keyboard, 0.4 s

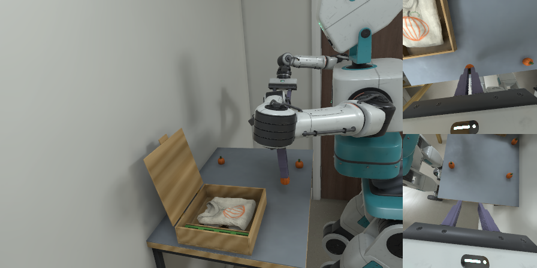R 320 438 1346, -24 90 -36, -92 -8 40, 50. L 218 507 890, 7 100 -2, 36 0 93, 8. Base. Camera 609, -5 34 94, 99 14 0

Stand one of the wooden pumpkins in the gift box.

L> a26 r8 s25 x2
